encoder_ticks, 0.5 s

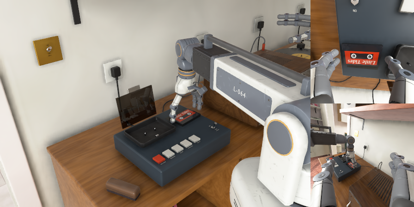R joints 10 96 82 84 -90 -6, 587 -21 374, 18 98 -11, 97 -16 21, 126, tips 0 -75 146, 12 74 147, -12 74 147. L joints 16 89 100 0 -85 -68, 567 322 100, 7 2 -100, -62 78 -3, 111, tips 0 65 146, 12 -63 146, -12 -63 147. Torso joints 692. Camera -348 463 630, 88 -3 -47, -6 -100 -5
2166,3137,82,3000,1019,1977,126,0,-75,146,12,74,147,-12,74,147,2234,3062,100,2047,1083,1274,111,0,65,146,12,-63,146,-12,-63,147,692

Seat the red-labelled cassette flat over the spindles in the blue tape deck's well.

2166,3137,83,3000,1020,1977,126,0,-75,146,12,74,147,-12,74,147,2235,3043,110,2051,1079,1279,111,0,64,145,12,-64,146,-12,-63,147,692
